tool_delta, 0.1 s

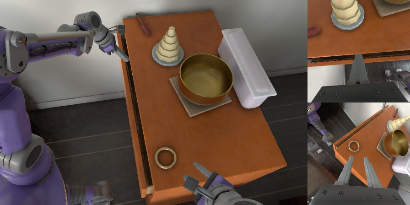R 142 619 136, -17 81 55, 59 -37 72, 33. L -77 755 645, 49 86 10, 20 0 -98, 0. Camera 1041, 5 87 49, 100 -6 0

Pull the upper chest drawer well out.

R515489525507486477500 L500500499500500500501
